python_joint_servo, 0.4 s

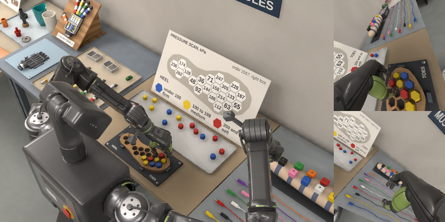R joints 109 73 -79 111 -91 94 -139, 423 -332 359, -18 3 -98, 98 -2 -18, 38, tips 15 21 124, 24 73 125, 6 73 125, -10 40 66, -21 39 59. L joints 87 43 -120 111 57 -26 28, 421 90 38, -1 0 -100, -52 85 1, 20, tips 15 -23 125, 15 -72 126, 7 -43 73, -10 -41 64, -22 -40 58. Torso joints 468. Base. Camera -285 -708 1373, 48 51 -71, 70 -71 -4
right.servo_j([1.896, 1.268, -1.381, 1.944, -1.580, 1.633, -2.434])
right.gripper.move(0.038)
right.move_thumb(0.015, 0.021, 0.124)
right.move_index(0.024, 0.073, 0.125)
right.move_middle(0.006, 0.073, 0.125)
right.move_ring(-0.010, 0.040, 0.066)
right.move_little(-0.021, 0.039, 0.059)
left.servo_j([1.516, 0.750, -2.100, 1.931, 0.987, -0.454, 0.489])
left.gripper.move(0.020)
left.move_thumb(0.015, -0.023, 0.125)
left.move_index(0.015, -0.072, 0.126)
left.move_middle(0.007, -0.043, 0.073)
left.move_ring(-0.010, -0.041, 0.064)
left.move_little(-0.022, -0.040, 0.058)
torso.move(0.468)
base.move(0.000, 0.000, 0.000)

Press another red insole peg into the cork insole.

right.servo_j([1.896, 1.268, -1.381, 1.945, -1.580, 1.634, -2.434])
right.move_index(0.023, 0.074, 0.125)
right.move_ring(-0.010, 0.040, 0.065)
left.servo_j([1.564, 0.785, -2.112, 1.971, 1.036, -0.463, 0.456])
left.gripper.move(0.019)
left.move_index(0.014, -0.071, 0.125)
left.move_middle(0.007, -0.044, 0.073)
left.move_ring(-0.010, -0.041, 0.066)
left.move_little(-0.021, -0.039, 0.059)
